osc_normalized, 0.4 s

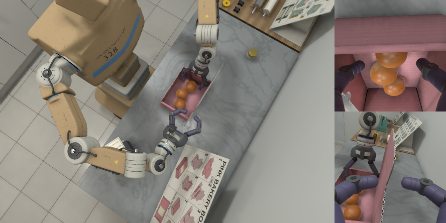R 531 -105 268, 5 97 -23, 98 0 21, 29, tips 0 -24 130, 0 22 130. L 451 69 55, 1 -33 -94, 100 2 0, 75, tips 0 46 146, 0 -45 147. Base. Camera 533 -279 1068, -10 16 -98, 84 55 0

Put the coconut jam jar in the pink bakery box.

[0.000, 0.000, 0.000, 0.000, 0.000, 0.000, 0.53, 0.000, 0.000, 0.000, 0.000, 0.000, 0.000, -0.066, 0.164, 0.319, 0.225, -0.178, -0.336, -0.20, 0.000, 0.000, 0.000, 0.000, 0.000, 0.000, 0.000, 0.000, 0.000]
